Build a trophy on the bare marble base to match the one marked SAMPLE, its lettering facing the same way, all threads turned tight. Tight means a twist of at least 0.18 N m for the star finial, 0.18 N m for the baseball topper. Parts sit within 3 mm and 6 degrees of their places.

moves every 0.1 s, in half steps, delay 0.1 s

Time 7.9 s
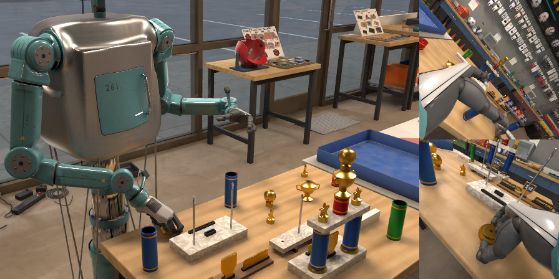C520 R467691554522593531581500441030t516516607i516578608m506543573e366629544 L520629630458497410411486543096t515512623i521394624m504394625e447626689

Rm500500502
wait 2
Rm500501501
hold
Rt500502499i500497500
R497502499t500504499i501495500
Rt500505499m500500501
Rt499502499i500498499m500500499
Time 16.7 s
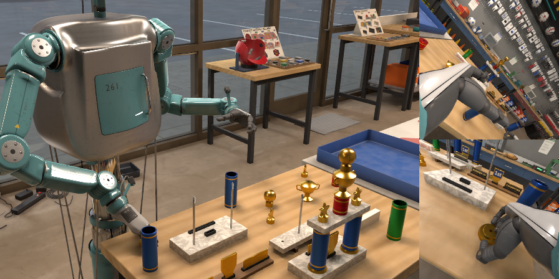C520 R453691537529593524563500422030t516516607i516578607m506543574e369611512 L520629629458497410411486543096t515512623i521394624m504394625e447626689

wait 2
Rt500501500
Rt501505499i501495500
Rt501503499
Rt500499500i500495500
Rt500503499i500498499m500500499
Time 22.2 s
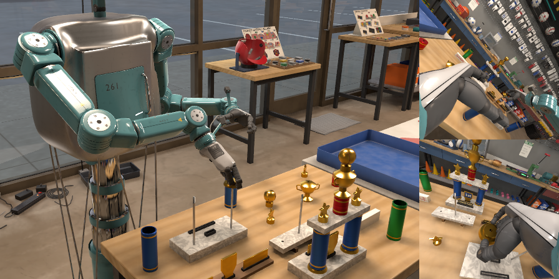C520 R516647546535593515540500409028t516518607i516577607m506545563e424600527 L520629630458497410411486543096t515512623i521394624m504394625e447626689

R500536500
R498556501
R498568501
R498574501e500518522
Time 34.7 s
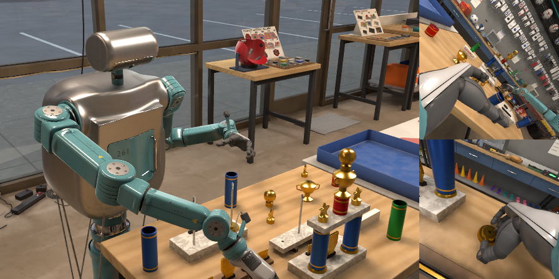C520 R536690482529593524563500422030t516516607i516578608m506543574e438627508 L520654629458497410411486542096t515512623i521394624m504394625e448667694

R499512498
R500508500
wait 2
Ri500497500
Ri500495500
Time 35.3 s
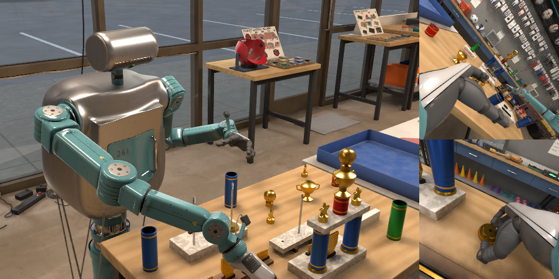C520 R536691482529593523563500422030t516516607i516578608m507543573e439628509 L520654630458497410411486542096t515512623i521394624m504394625e448667694

Ri500495500
Ri500495500
Rt500503500i500497499
Rt501507499i501495498m500500498
Rt501510498i502491497m500500497
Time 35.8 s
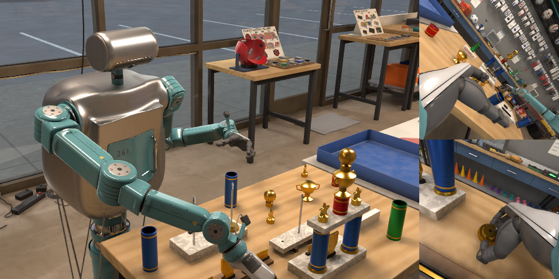C520 R536691482529593523563500422028t516516607i516575608m507543573e439628509 L520654630458497410411486542096t515512623i521394624m504394625e448667694

Rm500500497
R500504500t500510497i502489496m500500497
Ri501489496m500500497
Rt499510497m500500497
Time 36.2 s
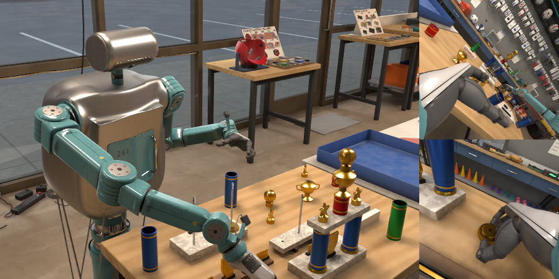C520 R536691482529593524563500422028t517517608i517576608m507544570e439628509 L520654630458497410411486542096t515512623i521394624m504394625e448667694

hold
Rm500500497
R498500501
R498482501
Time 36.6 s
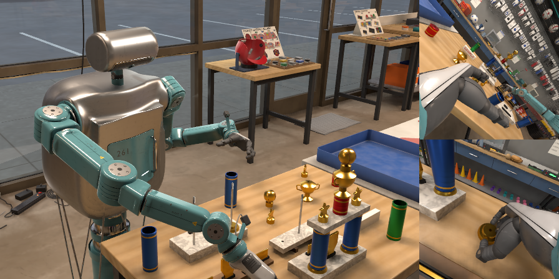C520 R536691482529593524563500422028t517517608i516576608m507544566e439628509 L520654630458497410411486542096t515512623i521394624m504394625e448667694

R498456501m500501498
R495426503e477452460
R488406511
R473402523500500500500
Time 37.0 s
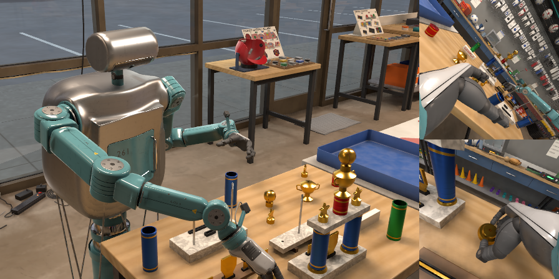C520 R535680483529593523563500422028t517517608i516576608m507545564e436623504 L520654629458497410411486543096t515512623i521394624m504394625e448668694

R461404534
R449414544
R439426552e441452460
R433434557e442456467
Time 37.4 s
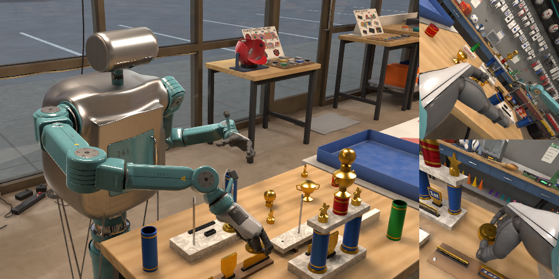C520 R526661491530593523562499422028t517517608i516576608m507545564e425611493 L520654630458497410411486543096t515512623i521394624m504394625e448668694

R430438561e446462474
R428442562e451462480
R428442562
R428442562
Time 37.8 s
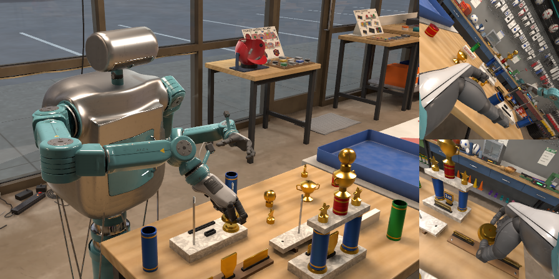C520 R511648504530593523562499422028t517517608i516576608m507545564e413603487 L520654630458497410411486543096t515512623i521394624m504394625e448667694

R428442562
R428448562
R432462560e474470498
R443492552
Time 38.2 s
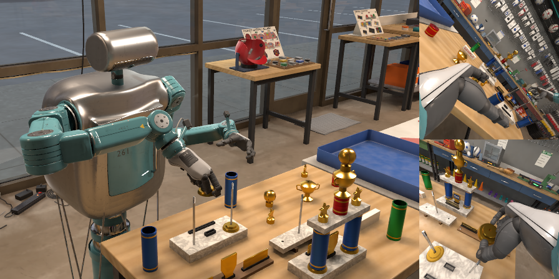C520 R495636517530593523562499422028t517517608i516576608m507545564e404597485 L520654630458497410411486543096t515512623i521394624m504394625e448667694

R458522537
R479540520
R492542506t498510497m500501499
R498526501
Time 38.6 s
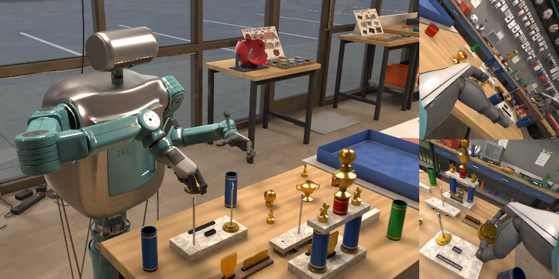C520 R488641523530593523563499422028t517517608i516576608m507545564e402596484 L520654629458497410411486542096t515512623i521394624m504394625e448667694

hold
hold
R500500500
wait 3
R500502500
R501506502501500497500
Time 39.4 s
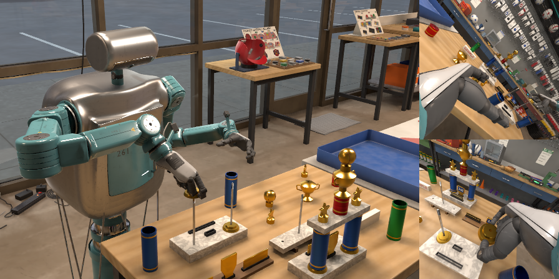C520 R488643523529593523563500422029t515517608i516576608m507546563e402598484 L520654630458497410411486542096t515512623i521394624m504394625e448667694

R503508501
R503510501501500497500
R501512502
R500510500
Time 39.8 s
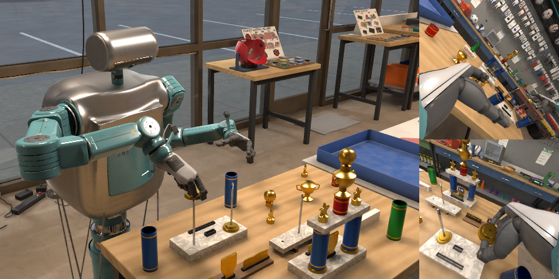C520 R488645523531592524563499422029t515517608i516576608m507546563e402600484 L520654629458497410411486542096t515512623i521394624m504394625e448667694

R500508500
R500506500
hold
hold
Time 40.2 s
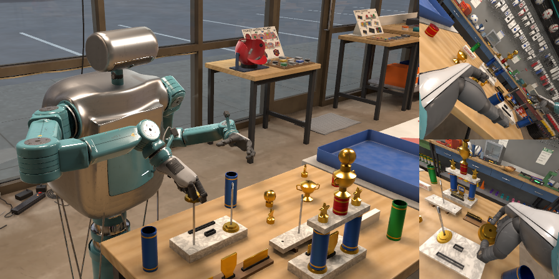C520 R488647523531592524563499422029t515517608i516576608m507546563e402601484 L520654629458497410411486542096t515512623i521394624m504394625e448667694

R500504500
R500518500
R500536500
R500556500e504524500
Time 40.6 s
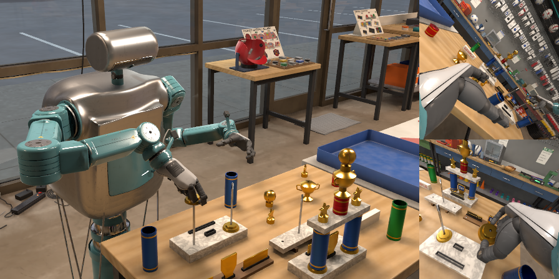C520 R488649524531592524563499422029t515517608i516576608m507546563e402602484 L520654630458497410411486542096t515512623i521394624m504394625e448667694

R500568500
R500572500
R500574500
R500576500e505542504
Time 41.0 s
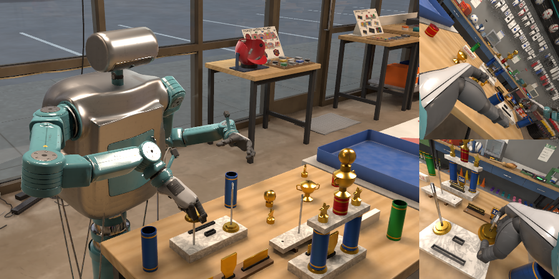C520 R488664523531592524563499422029t515517608i516576608m507546563e403609484 L520654629458497410411486542096t515512623i521394624m504394625e448668694

R500574500e502538504
R500568500e503538505
R498560501e503534505
R500542500
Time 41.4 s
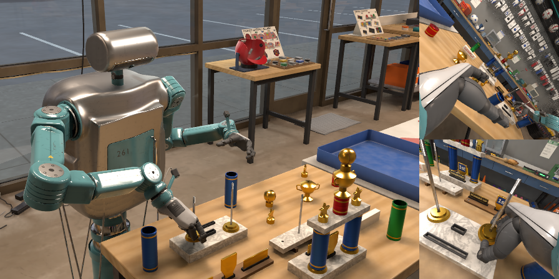C520 R488679524531592524563499422029t515517608i516576608m507546563e403618485 L520654629458497410411486542096t515512623i521394624m504394625e448668694

R500524500
R500512500
hold
hold
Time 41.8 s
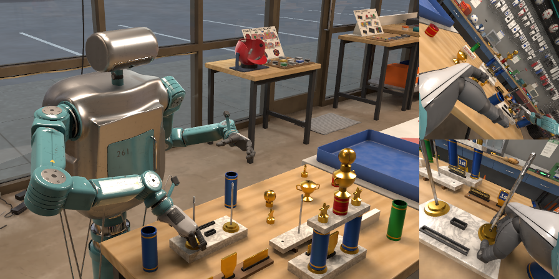C520 R488684524531592524563499422029t515517607i516576608m507546563e404622485 L520654630458497410411486543096t515512623i521394624m504394625e448668694

R500500500
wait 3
Rt500508497i502490497
Rt500503499i501496499
Rt500499500i499500500
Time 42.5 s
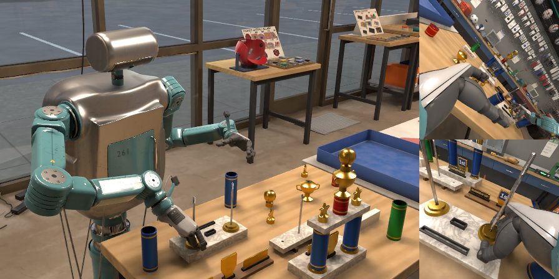C520 R488684524531592524563499422029t515517608i516576608m507546563e404622485 L520654630458497410411486542096t515512623i521394624m504394625e448668694

Ri499501500
Rt499498501i499502500
Ri500502500
hold
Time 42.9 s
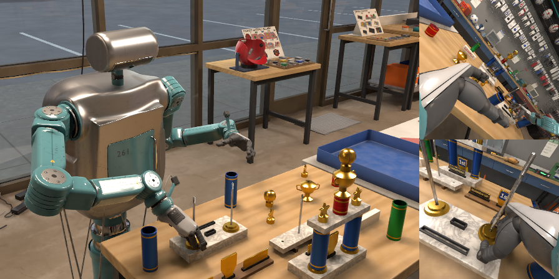C520 R488684523531592524563499422030t515516608i516578608m507546563e404622485 L520654629458497410411486542096t515512623i521394624m504394625e448668694

Rt499498500
hold
hold
Rt500498501
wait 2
R497486499
R494470497
R492460493t501501500m500499504
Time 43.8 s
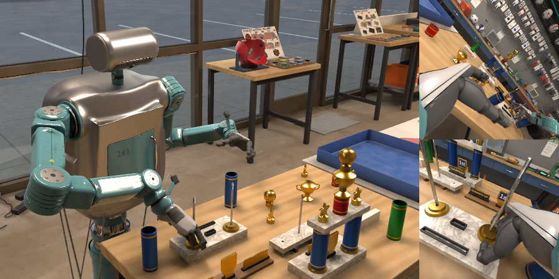C520 R488682523531592524563499422033t515514609i516578608m507546563e403621485 L520654629458497410411486542096t515512623i521394624m504394625e448668694

R491462491t501501499m500499506
R495476494i500500499
Rt500501499m500500506
Rm500499505
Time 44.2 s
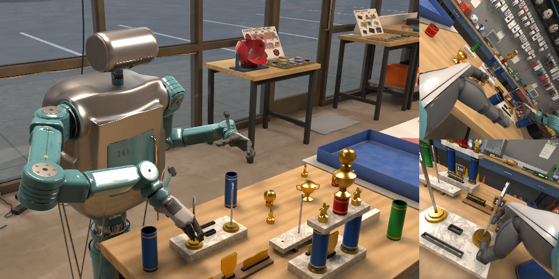C520 R486675522531592524563499422031t516515608i516578608m507544568e400617484 L520654630458497410411486543096t515512623i521394624m504394625e448668694

R500500500m500499505
hold
Rt501498503i500503506m499500505
Rt502491512i500512515m499503521
Rt501482515i502521516m498525542
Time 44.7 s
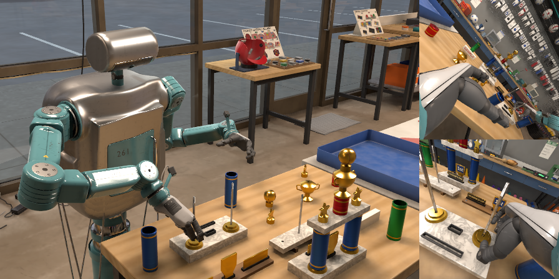C520 R486675522531592524563499422031t516515608i516579609m506543575e400617484 L520654629458497410411486542096t515512623i521394624m504394625e448668694

Rt497478512i504522509m498548544
Rt499482505i505513503m499558529
Ri504505500m500535509
Rt500496499i502501500m500520501
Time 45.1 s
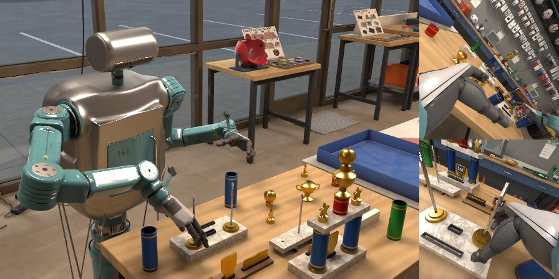C520 R486675522531592524563499422088t515492624i519604624m504586625e400617484 L520654629458497410411486542096t515512623i521394624m504394625e448668694

hold
hold
hold
Rt500499500
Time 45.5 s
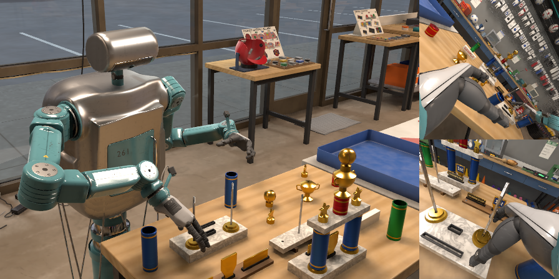C520 R486675522531592524563499422096t515488623i521605624m504606626e400617484 L520654629458497410411486542096t515512623i521394624m504394625e448668694

hold
hold
hold
R497482495t500505501i500491501m500496499
R492466488t500510501i500485501m500490499e486472494
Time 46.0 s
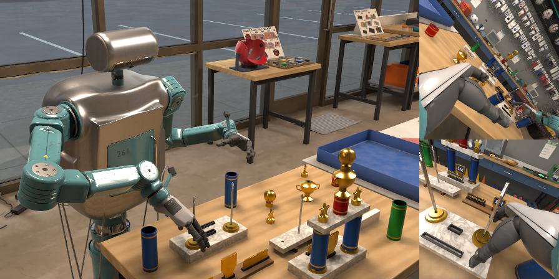C520 R486675522531592524563499422096t515488623i521605624m504606626e400617484 L520654629458497410411486542096t515512623i521394624m504394625e448668694

R485460476t500513502i500485501m500489500
R476462463t500512501i500488500m500487500
R470470455499500503500i500488500m500487500
R469478449i500489500m500488500
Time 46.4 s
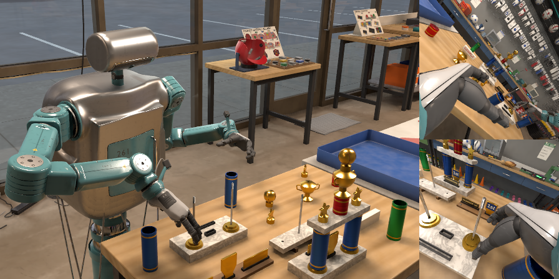C520 R482667516531592524563499422072t515502627i521587625m504591625e394612482 L520654630458497410411486543096t515512623i521394624m504394625e448668694

R473482447t500503498i500488500m500488500
R478484444t500508499i500488500m500488500
R485484440t500510500i500488500m500488500e461480502
R496482439499500503500t500511500i500495500m500488500e471482501
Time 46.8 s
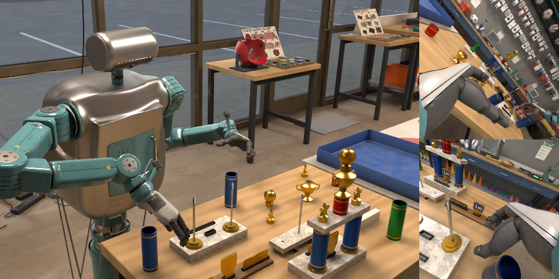C520 R477663504530592524563499422050t515508624i521572626m504576625e382609481 L520654629458497410411486542096t515512623i521394624m504394625e448668694

R509482439t500511500i500495500m500490500e489488501
R519486441t500511500i500497500m500495500e497490499
R527490443t500511500m500497500
R532496448t500501500i500498500
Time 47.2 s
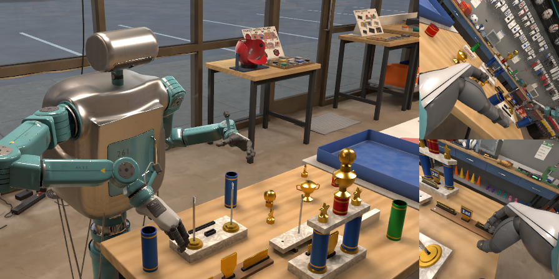C520 R479660491529593524563500422029t515521625i521565626m504565625e378605481 L520654629458497410411486542096t515512623i521394624m504394625e448668694

R532512452t500505499i500495499m500497500
R525530458t500504500i500499500m500499500
R518548470t500506499i500498499
R512556480t500510498i500496499m500498499
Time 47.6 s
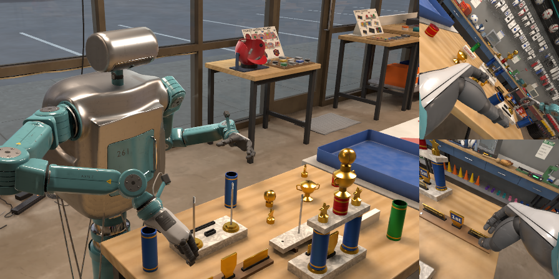C520 R485664481529593524563500422021t516527624i521562625m504563625e383606481 L520654629458497410411486542096t515512623i521394624m504394625e448668694

R506554490t499500500i500501500m500501500
R503544496t500499501i500503501e512514501
R500524500
hold
